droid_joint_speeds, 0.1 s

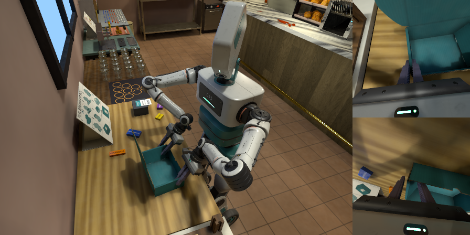R joints 86 17 -119 129 -139 94 -59, 382 -94 56, 55 -14 -82, 4 99 -14, 45. L joints 91 37 -127 137 -152 77 -65, 394 146 58, 56 -3 -83, -5 -100 0, 9. Torso joints 368. Base. Camera 681 703 1008, -34 -69 -64, -90 44 0

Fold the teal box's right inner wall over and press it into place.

[0.00, 0.00, 0.00, 0.00, 0.00, 0.00, 0.00, 0.93, 0.00, 0.00, 0.00, 0.00, 0.00, 0.00, 0.00, 0.93, 0.000, 0.000, 0.000, 0.00]
